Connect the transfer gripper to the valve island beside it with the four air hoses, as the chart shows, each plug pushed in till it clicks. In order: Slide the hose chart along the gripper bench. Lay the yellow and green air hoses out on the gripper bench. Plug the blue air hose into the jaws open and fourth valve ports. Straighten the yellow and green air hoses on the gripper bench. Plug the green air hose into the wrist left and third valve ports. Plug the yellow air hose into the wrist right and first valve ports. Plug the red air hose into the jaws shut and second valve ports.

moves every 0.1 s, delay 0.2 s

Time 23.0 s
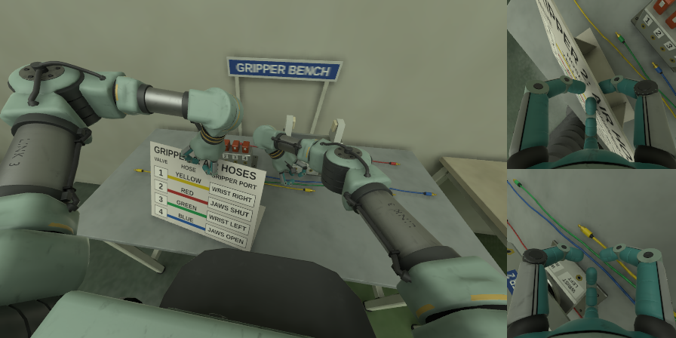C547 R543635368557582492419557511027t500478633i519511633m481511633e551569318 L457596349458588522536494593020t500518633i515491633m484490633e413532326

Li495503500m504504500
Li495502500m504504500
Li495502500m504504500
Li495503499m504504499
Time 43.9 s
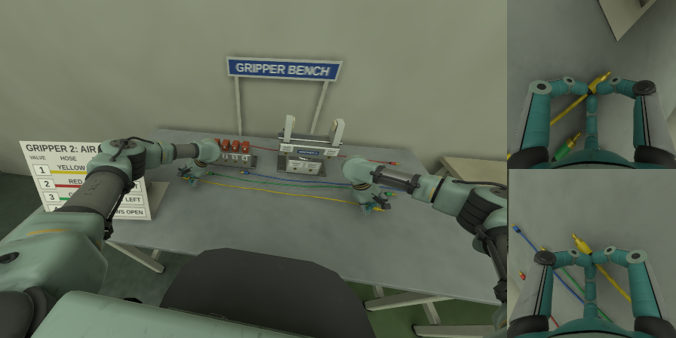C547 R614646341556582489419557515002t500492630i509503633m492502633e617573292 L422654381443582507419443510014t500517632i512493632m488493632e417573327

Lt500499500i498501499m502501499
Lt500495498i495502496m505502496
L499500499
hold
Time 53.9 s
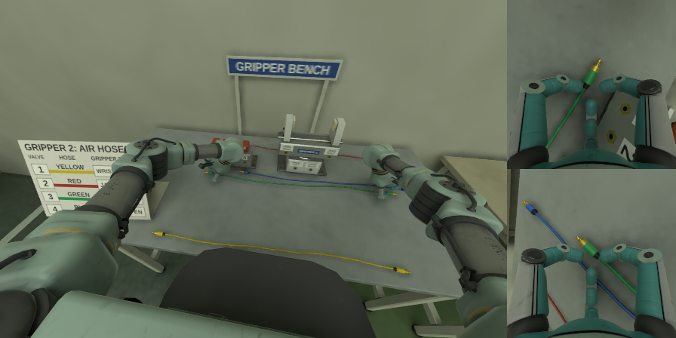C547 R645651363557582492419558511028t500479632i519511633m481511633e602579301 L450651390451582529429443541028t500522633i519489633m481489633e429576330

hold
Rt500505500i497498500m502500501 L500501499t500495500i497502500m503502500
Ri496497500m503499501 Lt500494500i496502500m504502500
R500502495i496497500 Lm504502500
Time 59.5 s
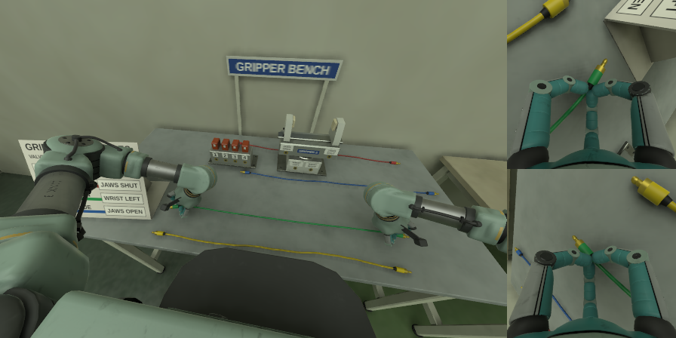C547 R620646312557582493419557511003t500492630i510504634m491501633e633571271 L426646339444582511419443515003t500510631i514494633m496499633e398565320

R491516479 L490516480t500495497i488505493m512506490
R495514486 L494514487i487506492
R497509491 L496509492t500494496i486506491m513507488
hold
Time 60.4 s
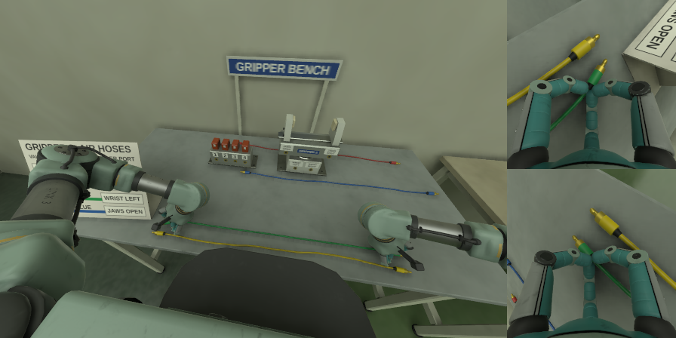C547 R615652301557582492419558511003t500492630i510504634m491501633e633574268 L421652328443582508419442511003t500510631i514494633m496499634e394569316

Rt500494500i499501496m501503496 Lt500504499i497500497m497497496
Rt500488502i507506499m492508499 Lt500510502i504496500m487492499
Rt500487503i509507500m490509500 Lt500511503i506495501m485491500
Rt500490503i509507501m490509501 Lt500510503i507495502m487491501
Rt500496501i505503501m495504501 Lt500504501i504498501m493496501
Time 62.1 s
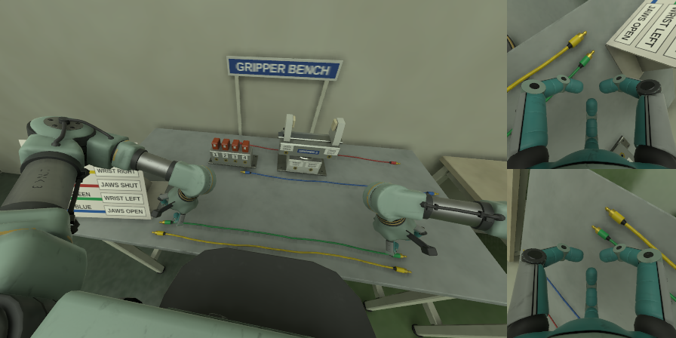C547 R612632306557582492419557512028t500478633i519511633m481511633e634563272 L431633330444582510419443515027t500521632i519489633m481489633e399554322

R495470537500503500500 L563470518500511500500e558480520
R495470537500503500500 L563471518500511500500e556482516
R495470537500503500500 L563471517500512500500e557482512
R495471537 L563471517500512500500e555485509
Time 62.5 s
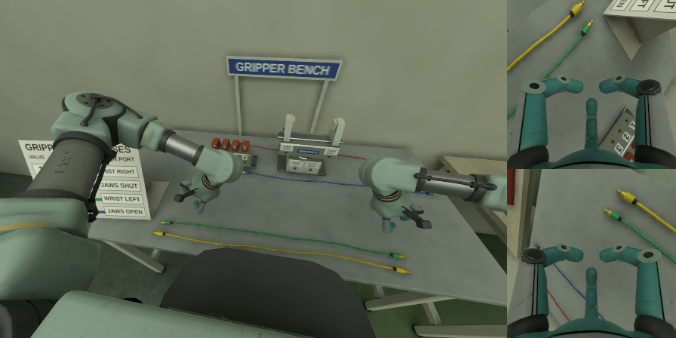C547 R610623317557582490420558515028t500478633i519511633m481511633e629556280 L450623336445582517422443524027t500521632i519489633m481489633e417546330

R494472537500502500500 L564471518500512500500
R494474538500503500500 L564472519500512500500
R494482538 L565476519501512499500
R495491538500503500500 L565480519501512499500e552501500
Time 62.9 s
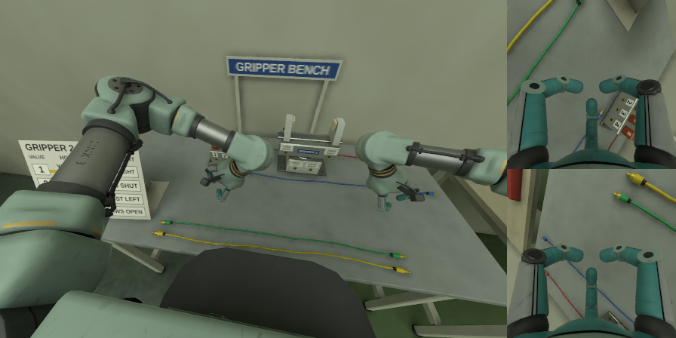C547 R608614330556582488420558517028t500478633i519511633m481511633e624550287 L471614342447582523426443534027t500521632i519489633m481489633e435540333

R494499539501503500500 L566483519501512499500
R494504539 L567486519500512500500
R494508539501502499500e470523525 L567487519500512500500
R494509539501502499500 L567487519500513500500
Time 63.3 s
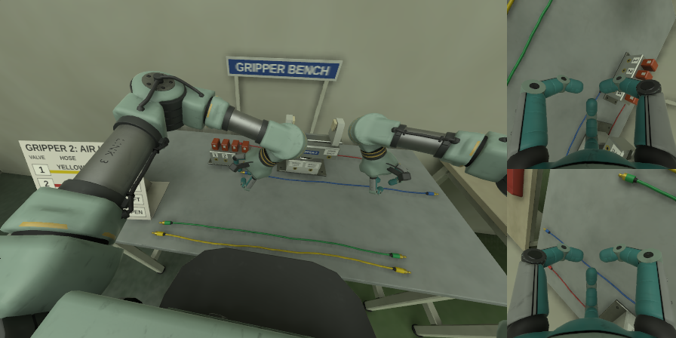C547 R607612342556582485421557519028t500478633i519511633m481511633e617549294 L492608349451582530431443543027t500521632i519489633m481489633e452538334

R494509538500503500500 L565487518500513499500
R495507537 L561488518501512499500
R495505531501502500500 L550489515501510499500e541521489
R496505522 L538492511501507499500
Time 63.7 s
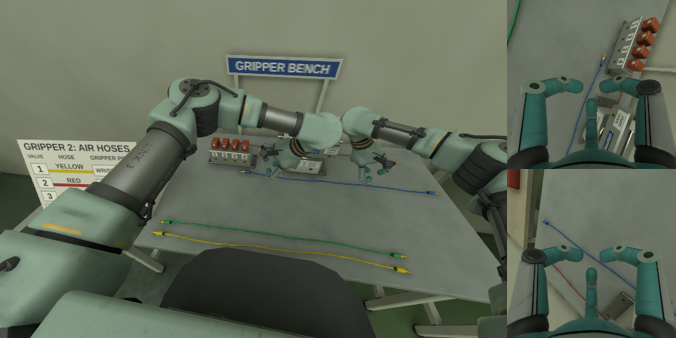C547 R605614355555582484421558522028t500478633i519511633m481511633e607554302 L514603356455582536437443553027t500521632i519489633m481489633e469539331

R497502513 L522495506
L510497502
L503498500501502500500
hold
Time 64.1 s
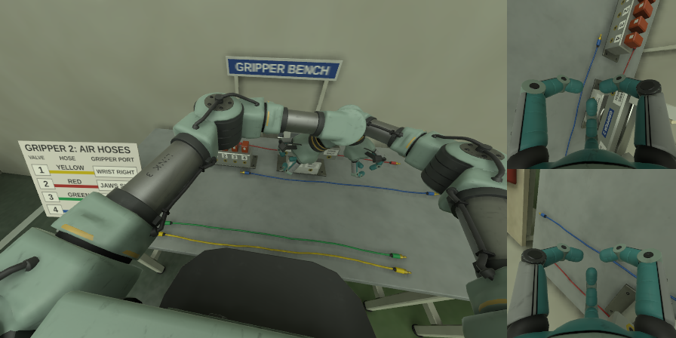C547 R604617363555582483421557523028t500478633i519511633m481511633e599559307 L527602360459582539441443557027t500521632i519489633m481489633e481545328

hold
hold
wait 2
R498498498
R498497497
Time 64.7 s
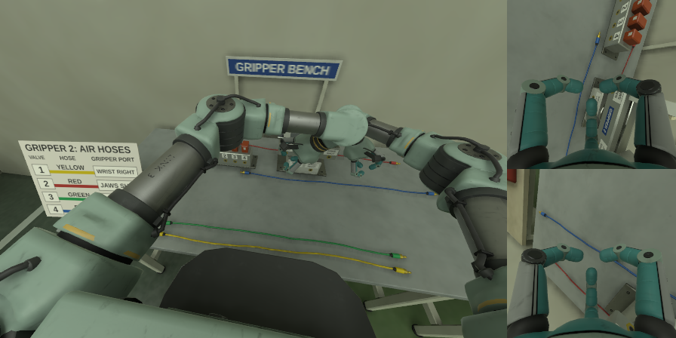C547 R604617363555582484422557523028t500478633i519511633m481511633e598559307 L527602360459582540442443558027t500521632i519489633m481489633e482546327

hold
R498497498
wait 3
B500497501
B499490502
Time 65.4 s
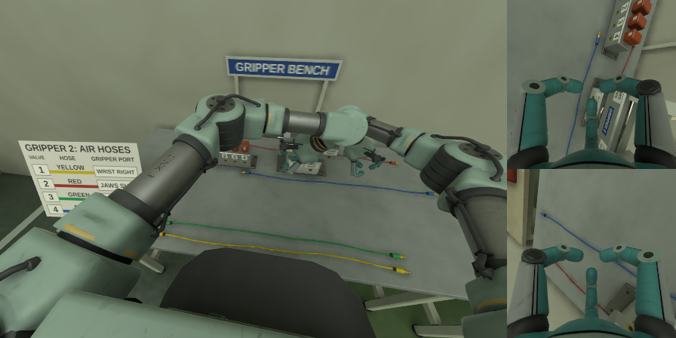C547 R604617363555582484422557523028t500478633i519511633m481511633e598559307 L527602360459582540442443558027t500521632i519489633m481489633e482546327

B499480505
R502499497 B499471507
B499462509
L503499498 B498454510
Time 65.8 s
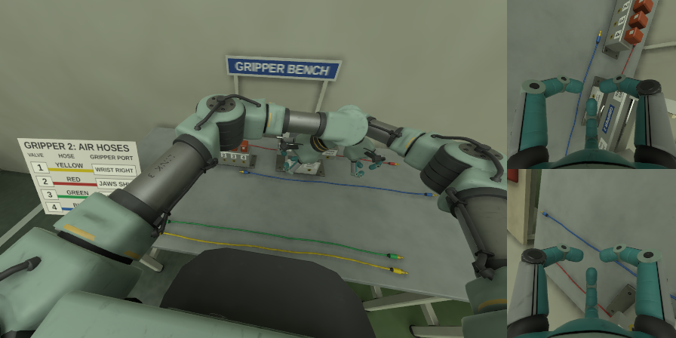C547 R605617363556582484422558523028t500478633i519511633m481511633e599559307 L528602360460582540442443558027t500521632i519489633m481489633e483546327

B498448512
B497443513
B497438514
B497435515
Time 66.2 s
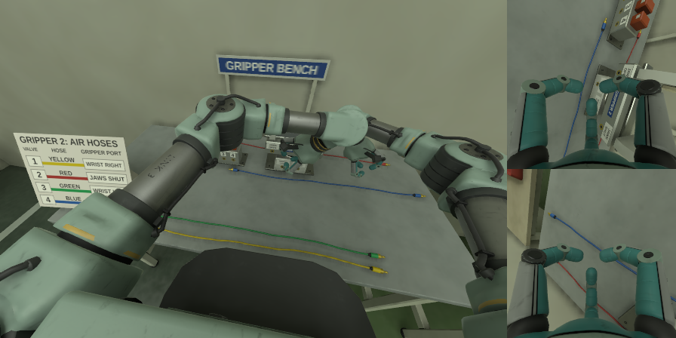C547 R604617363555582484422557523028t500478633i519511633m481511633e597559307 L527602360459582540442443558027t500521632i519489633m481489633e480546328

B498433516
B498433516
B498434515
B497437515
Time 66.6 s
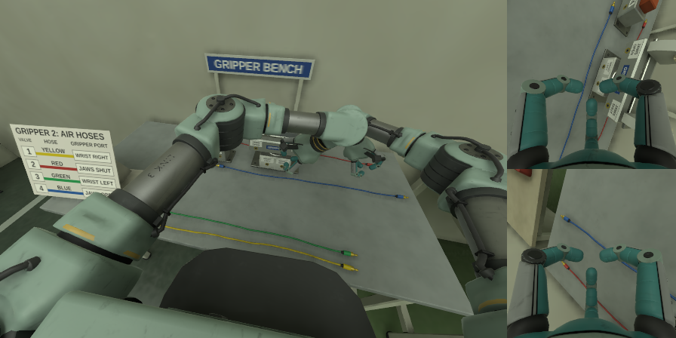C547 R604617363555582484422557523028t500478633i519511633m481511633e596559308 L527602361459582540442442558027t500521632i519489633m481489633e479546328

B497440514
B498445513
B498451511
B498459510
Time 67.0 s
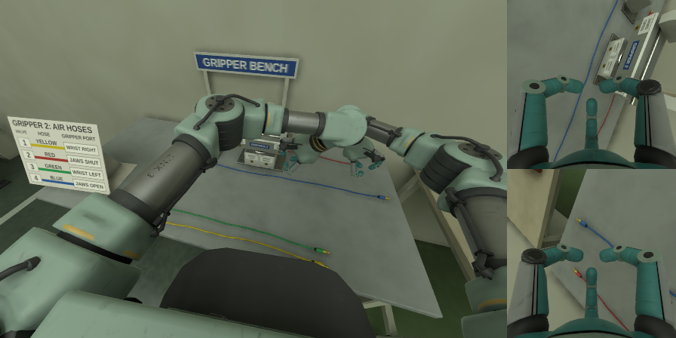C547 R603617363555582484421557523028t500478633i519511633m481511633e595559308 L527602360459582540442442558027t500521632i519489633m481489633e478546328

B499467508
B499475506
B499484503
hold
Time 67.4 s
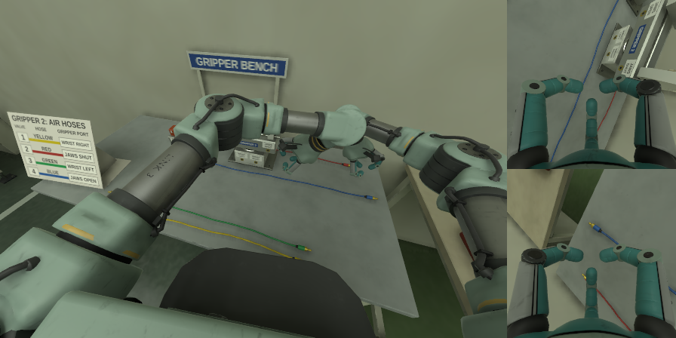C547 R603617363555582484421557523028t500478633i519511633m481511633e596559308 L526602361459582540442442558027t500521632i519489633m481489633e479546328

hold
hold
hold
hold
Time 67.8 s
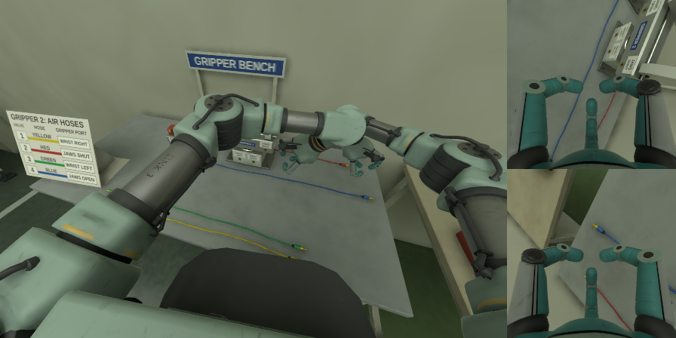C547 R603617363555582484422558523028t500478633i519511633m481511633e598559308 L526602361459582540442443558027t500521632i519489633m481489633e481546328

hold
hold
hold
hold
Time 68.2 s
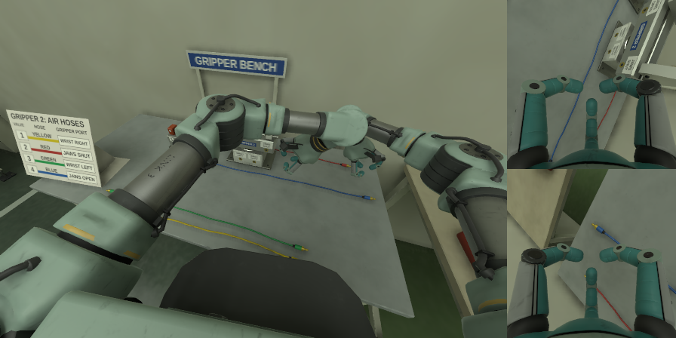C547 R604617363555582484421557523028t500478633i519511633m481511633e599559307 L527602360459582540442442558027t500521632i519489633m481489633e482546327

hold
hold
hold
R500499498
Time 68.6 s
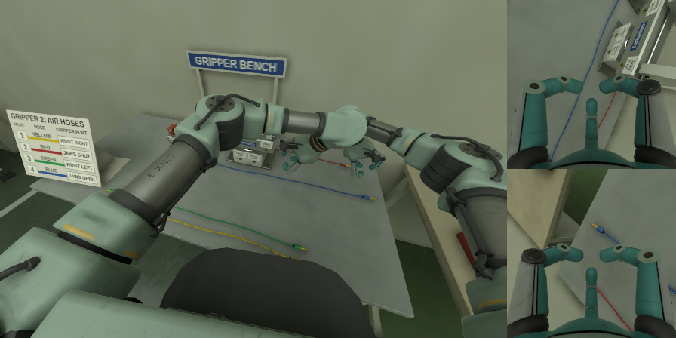C547 R604617363555582484422557523028t500478633i519511633m481511633e599559307 L527602360459582540442443558027t500521632i519489633m481489633e482546327

R502505497
R504513495500499500500
R509525493
R513535492500498500500
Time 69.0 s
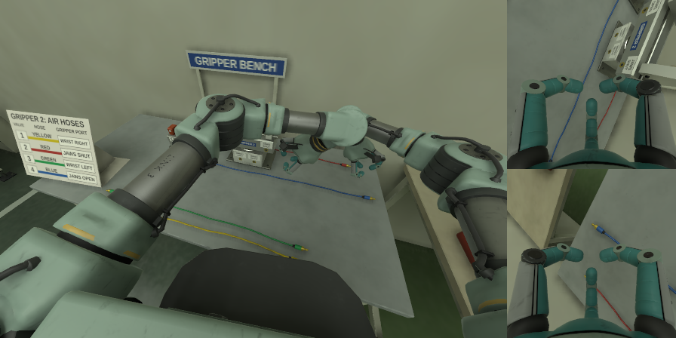C547 R604618363555582484422557523028t500478633i519511633m481511633e599559307 L527602360459582540442443558027t500521632i519489633m481489633e482546327

R516541491
R517543490500498500500
R517543490500498500500
R517543490500498500500
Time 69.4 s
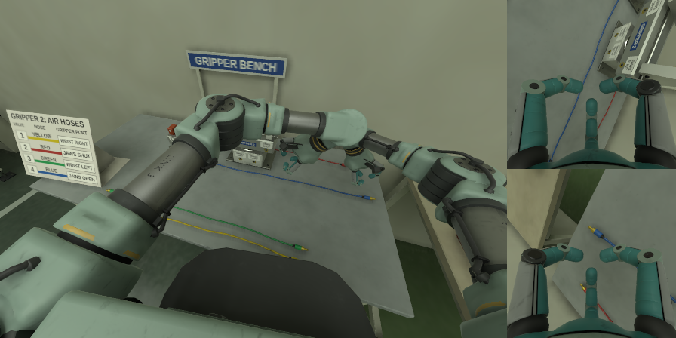C547 R609629361555582484421557522028t500478633i519511633m481511633e601566305 L527602360459582540442443558027t500521632i519489633m481489633e482546327

R515541491500498500500
R514539491501498500500
R511532493
R508525495
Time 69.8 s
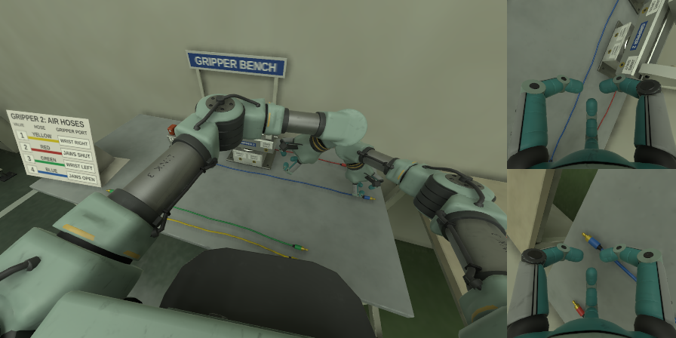C547 R614644358555582485421557520028t500478633i519511633m481511633e602575302 L527602360459582540442443558027t500521632i519489633m481489633e481546327

R504517497
R501511498
hold
hold
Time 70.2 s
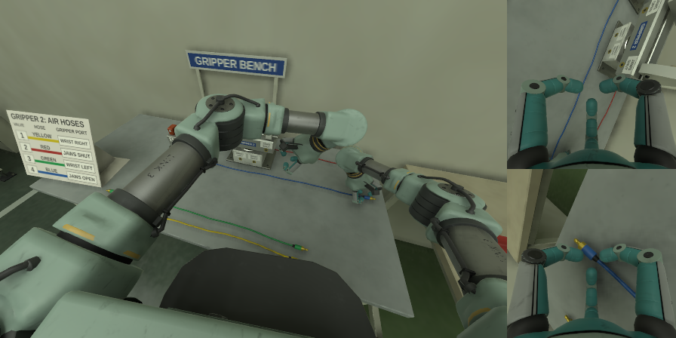C547 R617652357556582486420557520028t500478633i519511633m481511633e602580300 L527602360459582540442443558027t500521632i519489633m481489633e481546328

hold
R499500498t500505499i496499500m504499500 L499499499
Rt500506499i496498500m504498500
Rt500505500m504498500
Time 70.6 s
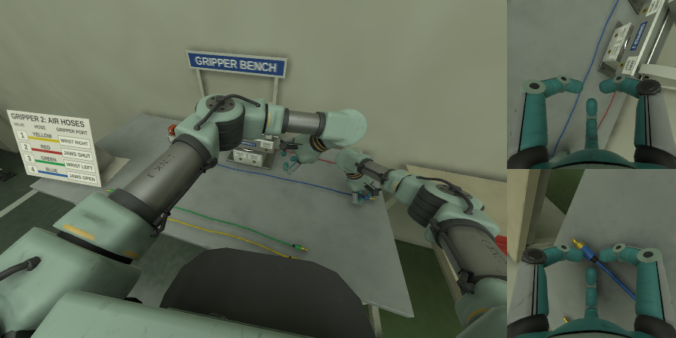C547 R618653357555582487420557520027t500478633i519510632m481510632e602581300 L527602361459582540442443558027t500521632i519489633m481489633e482546328

R499500498t500504500i496499500m504498500
Rt500498500i496499500m504498500
Ri496498500m504498500
Ri496498500m504498500
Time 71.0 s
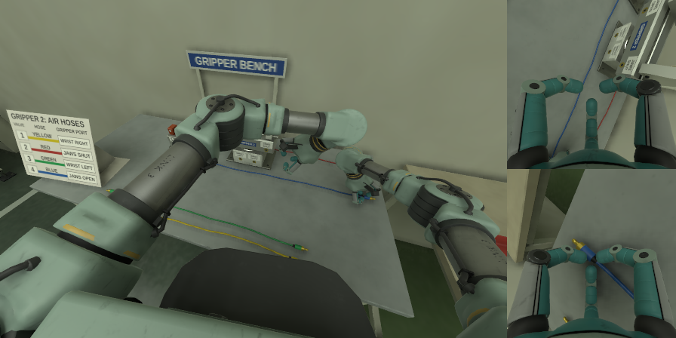C547 R618653357555582487420557520016t500484632i514508632m486508632e602581300 L527602361459582540442443558027t500521632i519489633m481489633e482546328

Rt500499501i496498500m504498500
Ri496499500m504498500
Ri500501500m504498500
Rt500503499i497499498m503499498
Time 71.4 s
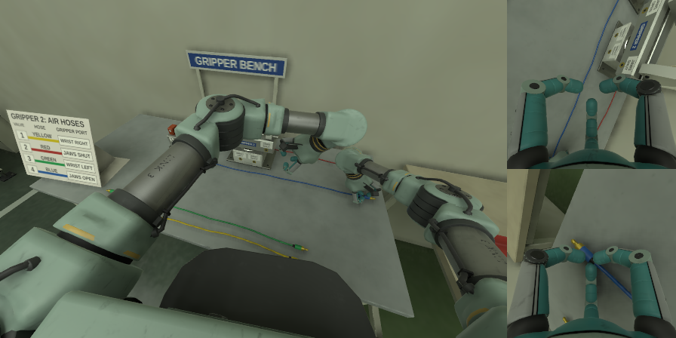C547 R617654357555582487420557520012t500481632i511505632m490505633e602581300 L527602361459582540442443558027t500521632i519489633m481489633e482546328

Rt500505498i495498496m505498496
Ri494498497
hold
R499500498
hold
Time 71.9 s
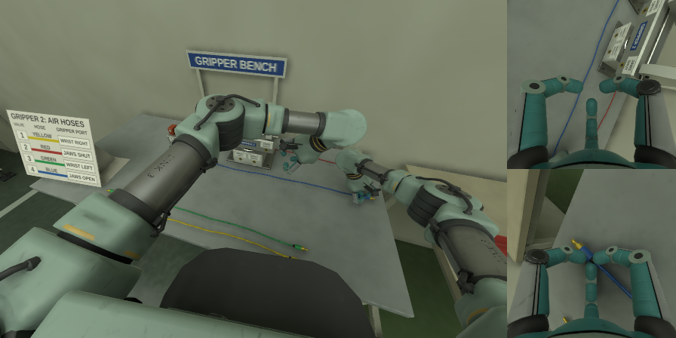C547 R618653357556582487420557520010t500484631i511505632m491505632e602581300 L527602361459582540442443558027t500521632i519489633m481489633e482546328

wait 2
R499499498
R499496498
R499492498
R499485498
R499480498
R498480498t500502500i494498496m506498496
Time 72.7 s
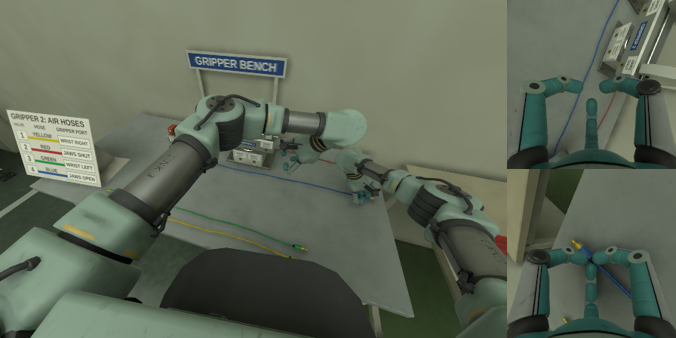C547 R617653357556582486420557520008t500485630i510505633m490504632e602581300 L527602361459582540442443558027t500521632i519489633m481489633e482546328

R499484498i493497496m507497496
R498490499t500503499i492497495m508497495
Rt500503499i491496495m509496495
R499496499t500504498i490496493m510496493
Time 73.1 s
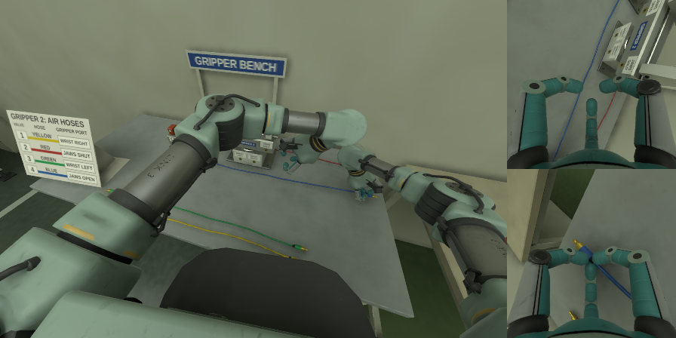C547 R617648357555582487420557520007t500486631i510504633m490504632e604578300 L527602360459582540442443558027t500521632i519489633m481489633e481546328

hold
hold
hold
Ri489497493m510497493
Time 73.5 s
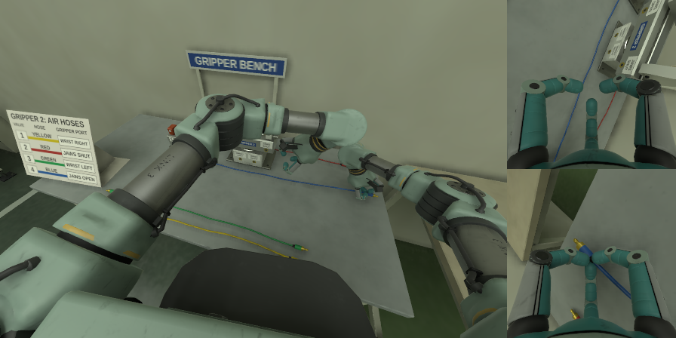C547 R617647357555582486420557520006t500488630i510504633m491504633e604578300 L527602360459582540442443558027t500521632i519489633m481489633e481546327

Rt500501501
hold
R499497494 L498499499
R501495487500501500500i489497493m511497493 L498501499
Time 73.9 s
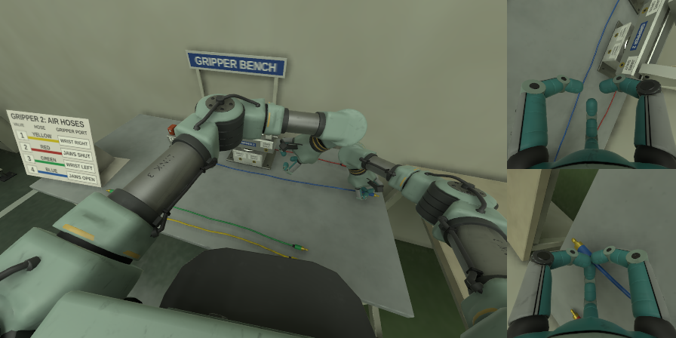C547 R618647357556582486420557520003t500491628i509502633m490502633e604578300 L527602360459582540442443558027t500521632i519489633m481489633e481546328

R504493473500503500500 L498504498
R509489457499506500500 L499507498
R512487444500508500500t500501500 L499509498
R514484434500510500500i488496493m512496493 L499511498
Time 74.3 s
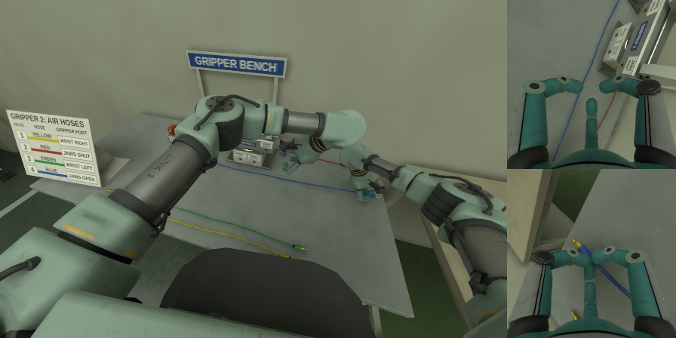C547 R618646354555582486421557521003t500491629i509502633m490502633e607577298 L527603360459582540442443558027t500521632i519489633m481489633e481546327

R515484430500510500500t500502499i487496491m513496491 L499512498
R515484428499511500500t500503499i486495490m514495490 L499512498
R515485427499511500500t500504498i485495489m515495489 L498513499
R515486427499511500500 L498513499
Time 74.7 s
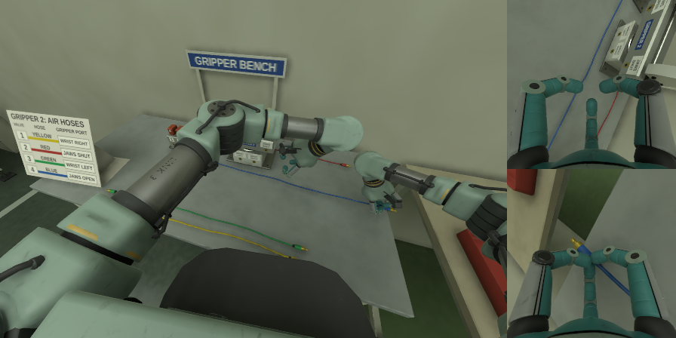C547 R622642336554582482423557528003t500491629i509502633m491502633e621573286 L527606360459582540442442558027t500521632i519489633m481489633e481549328

R515488427499511500500 L498513499
R515490427499511500500 L499513498
R515491426499511500500 L499513498
R515492426499511500500 L499513498
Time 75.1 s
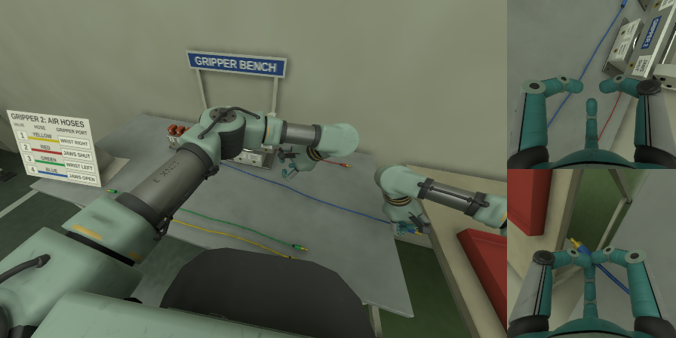C547 R628638313552582476426557537002t500492629i509502633m491502634e633566271 L527611361459582540442443558027t500521632i519489633m481489633e481553328

R515492427499511500500 L499512498
R515492427499511500500 L499513498
R515492427499511500500 L499513499
R516491427499511500500 L498513499
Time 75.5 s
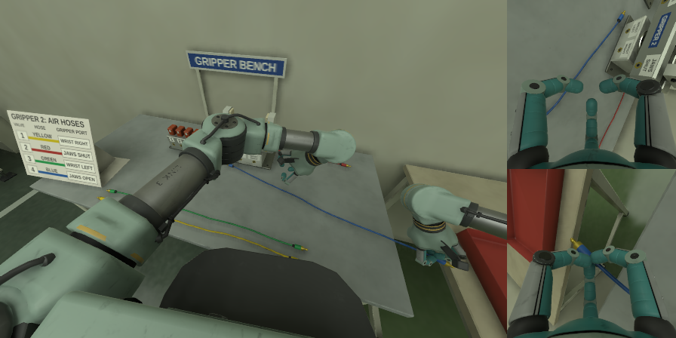C547 R633636290548582469431557545002t500492629i509502633m491502634e641562253 L527616360459582540442443558027t500521632i519489633m481489633e481556328

R516491427500510500500 L498513499
R515491427500510500500 L498512498
R515492428500510500500 L499513498
R515492428499511500500 L499513498
